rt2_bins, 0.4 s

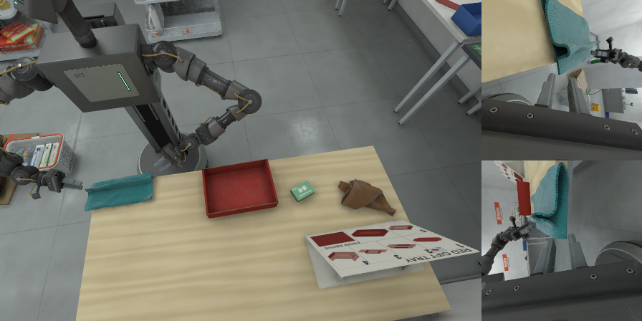R 406 -261 12, 25 90 -37, 24 -43 -87, 22. L 383 116 30, 25 -86 -43, -44 -50 75, 22. Base. Camera 904 444 995, -45 5 -89, 16 99 -2

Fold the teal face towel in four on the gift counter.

0 133 132 131 131 98 144 204 133 128 132 139 83 99 204 128 128 128
